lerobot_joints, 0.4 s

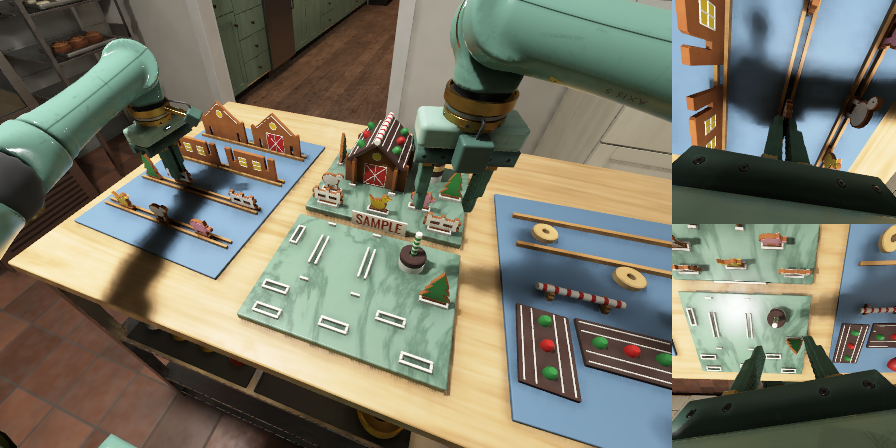R joints 111 9 -88 79 138 -116 94, 520 -1 180, 1 0 -100, 26 -97 0, 55. L joints 79 53 -51 52 108 -121 -58, 569 537 59, 0 0 -100, -100 5 0, 6. Torso joints 263. Base. Head 20 46. Camera 174 29 459, 65 24 -72, 34 -94 0
{"right_j1.pos": 111.1, "right_j2.pos": 9.1, "right_j3.pos": -88.3, "right_j4.pos": 79.0, "right_j5.pos": 137.9, "right_j6.pos": -116.4, "right_j7.pos": 94.2, "right_grip.pos": 50, "left_j1.pos": 78.8, "left_j2.pos": 52.8, "left_j3.pos": -51.1, "left_j4.pos": 52.3, "left_j5.pos": 107.8, "left_j6.pos": -120.8, "left_j7.pos": -58.2, "left_grip.pos": 5, "t1.pos": 262.9, "forward.pos": 0.0, "left.pos": 0.0, "turn_left.pos": 0.0, "pan.pos": 20.2, "tilt.pos": 45.8}

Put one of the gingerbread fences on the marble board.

{"right_j1.pos": 111.2, "right_j2.pos": 26.8, "right_j3.pos": -87.5, "right_j4.pos": 98.5, "right_j5.pos": 139.4, "right_j6.pos": -117.3, "right_j7.pos": 96.7, "right_grip.pos": 50, "left_j1.pos": 79.6, "left_j2.pos": 59.5, "left_j3.pos": -55.3, "left_j4.pos": 77.2, "left_j5.pos": 121.9, "left_j6.pos": -129.2, "left_j7.pos": -33.2, "left_grip.pos": 5, "t1.pos": 262.7, "forward.pos": 0.0, "left.pos": 0.0, "turn_left.pos": 0.0, "pan.pos": 20.1, "tilt.pos": 45.8}
